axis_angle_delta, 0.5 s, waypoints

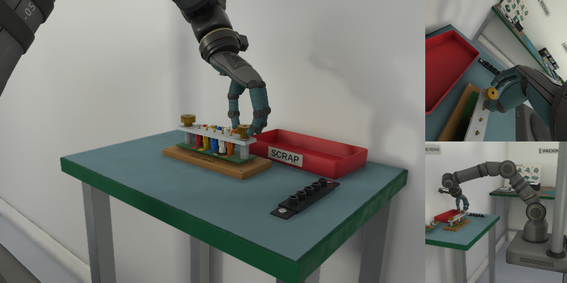R 492 19 74, 0 0 -100, -26 -97 0, 33, tips 13 17 104, 20 62 105, 5 62 105. Base. Camera 39 -319 206, 72 64 -27, 67 -74 0

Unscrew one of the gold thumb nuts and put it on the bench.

position: 0.1 -0.1 0.1; rotation: -0.12 0.59 0.80 0.2; gripper: 1.6; thumb: 0.0 0.9 0.1; index: -0.1 -1.0 0.1; middle: 0.0 -0.9 0.0
base: 0.0 0.0 0.0
